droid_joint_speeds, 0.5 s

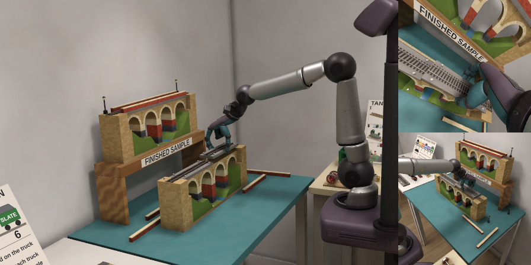R joints 2 9 -2 97 3 36 -2, 567 -16 190, 2 1 -100, 100 -6 2, 52, tips 16 10 124, 24 77 125, 6 78 125, -10 43 56, -22 42 51. Torso joints 530. Camera -161 1477 643, 46 -86 -23, -88 -46 -6

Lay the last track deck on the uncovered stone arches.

[-0.02, 0.02, -0.01, 0.03, -0.04, -0.05, 0.03, 0.61, 0.000, 0.000, 0.000, 0.000, 0.000, 0.000, 0.000, 0.000, 0.000, 0.000, 0.000, 0.000, 0.000, 0.000, 0.000, 0.000]
